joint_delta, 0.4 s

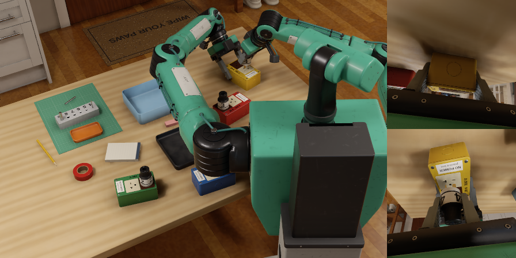R joints 85 5 -76 82 66 -78 34, 659 149 99, 37 33 -87, -67 74 0, 34. L joints 92 24 -107 48 -39 100 64, 684 181 23, -52 -46 -72, 67 -74 0, 70. Torso joints 472. Base. Camera -949 214 1242, 74 6 -67, 4 -100 -5

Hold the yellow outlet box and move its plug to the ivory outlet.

R492498497494498504497466 L497500499499499500499490
